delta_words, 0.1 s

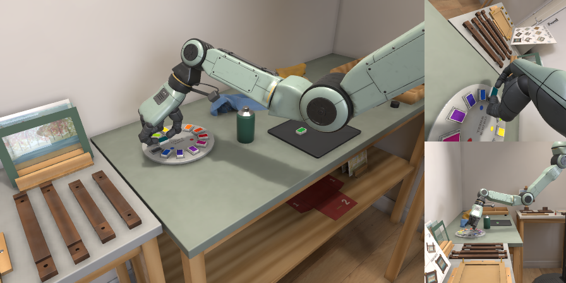R -165 468 771, -11 95 28, -85 5 -53, 12, tips 22 33 129, 24 77 131, 8 53 82, -13 49 73. Base. Camera 530, -2 53 85, 100 5 0

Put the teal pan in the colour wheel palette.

R left 21 down 16 away 14 ccw 2 tipleft 1 close 12t500503499i500497499m500500500r500500500
